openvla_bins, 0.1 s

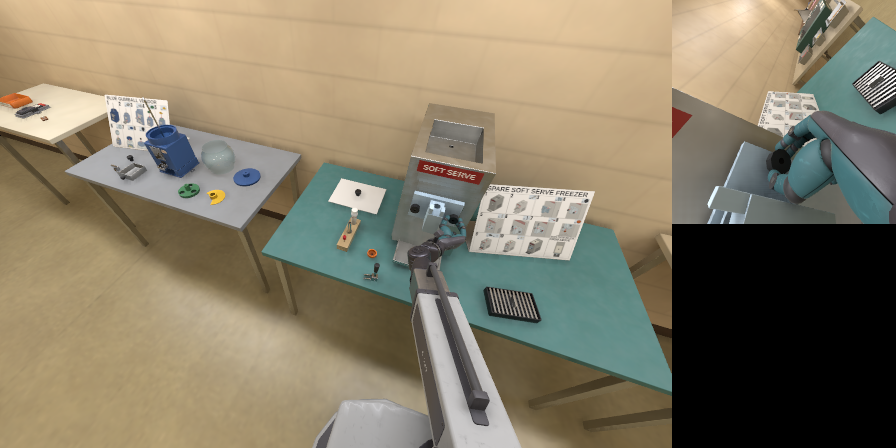R 414 -11 936, 24 -76 61, 94 33 5, 26, tips 16 27 122, 24 68 123, 6 67 122, -8 29 66, -17 31 57. Base. Head 21 48. Camera 961, 0 -66 -75

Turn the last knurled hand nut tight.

128 128 128 139 103 150 30 128 128 128 128 128 128 128 128 128 128 128 128 128 128 128 128 128 128 128 128
